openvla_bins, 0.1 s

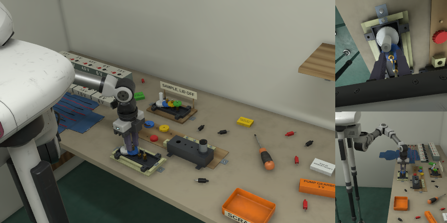R -125 119 1359, 6 84 54, 60 -46 65, 23. Camera 892, -6 -84 -55

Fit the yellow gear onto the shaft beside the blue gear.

131 121 123 128 128 128 111
